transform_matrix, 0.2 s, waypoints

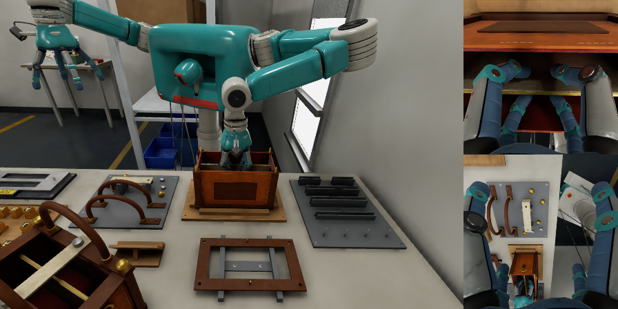R 493 -127 1161, 0 0 -100, -94 35 0, 126, tips 0 -73 123, 72 0 123, 0 72 123, -72 0 123. L 378 305 945, -3 3 -100, 94 -35 -3, 35, tips 0 24 123, 24 0 123, 0 -24 123, -24 0 123. Base. Camera 851 498 1306, -78 -34 -53, -41 91 3
right matrix: -0.348 -0.938 0.003 0.493 -0.938 0.348 0.004 -0.127 -0.005 -0.002 -1.000 1.161; gripper: 0.126; thumb: 0.000 -0.073 0.123; index: 0.072 0.000 0.123; middle: 0.000 0.072 0.123; ring: -0.072 0.000 0.123
left matrix: 0.347 0.937 -0.025 0.378 0.938 -0.346 0.028 0.305 0.017 -0.033 -0.999 0.945; gripper: 0.035; thumb: 0.000 0.024 0.123; index: 0.024 0.000 0.123; middle: 0.000 -0.024 0.123; ring: -0.024 0.000 0.123
base: 0.000 0.000 0.000

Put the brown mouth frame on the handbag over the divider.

right matrix: -0.348 -0.938 0.004 0.493 -0.938 0.348 0.004 -0.127 -0.005 -0.002 -1.000 1.161
left matrix: 0.347 0.937 -0.024 0.378 0.938 -0.347 0.027 0.305 0.017 -0.032 -0.999 0.964; index: 0.024 0.000 0.124; middle: 0.000 -0.025 0.123
